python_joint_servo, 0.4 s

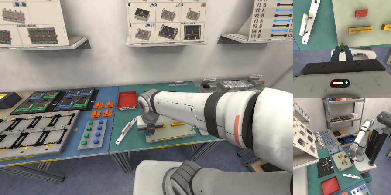R joints -40 -18 141 0 58 27, 246 155 85, -1 0 -100, 21 -98 0, 18. Torso joints 312. Base. Camera 6 155 549, 73 4 -68, 6 -100 0
arm.servo_j([-0.695, -0.319, 2.454, 0.002, 1.014, 0.478])
arm.gripper.move(0.018)
torso.move(0.312)
base.move(0.000, 0.000, 0.000)

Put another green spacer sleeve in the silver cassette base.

arm.servo_j([-0.694, -0.303, 2.475, 0.002, 0.976, 0.478])
arm.gripper.move(0.000)
